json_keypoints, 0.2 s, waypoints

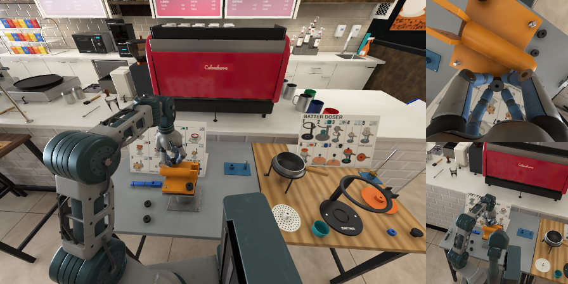R 36 -457 199, 0 0 -100, 88 -47 0, 31, tips 0 -25 158, 25 0 158, 0 26 158, -25 0 158. Base. Head -98 39. Camera -71 78 724, -10 -77 -64, -99 13 0
{"arm": {"points": [35.7, -456.8, 319.4, 13.2, -445.0, 199.4, 58.5, -468.9, 199.5], "thumb": [0.0, -24.5, 157.9], "index": [25.4, 0.0, 158.2], "middle": [0.0, 25.7, 157.7], "ring": [-25.2, 0.0, 158.2]}, "base": [0.0, 0.0, 0.000], "head": [-1.704, 0.689]}

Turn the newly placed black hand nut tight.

{"arm": {"points": [35.8, -456.8, 319.5, 22.1, -449.6, 199.5, 49.7, -464.2, 199.5], "thumb": [0.0, -20.8, 157.5], "index": [20.0, 0.0, 157.8], "middle": [0.0, 17.3, 157.3], "ring": [-19.9, 0.0, 157.2]}}
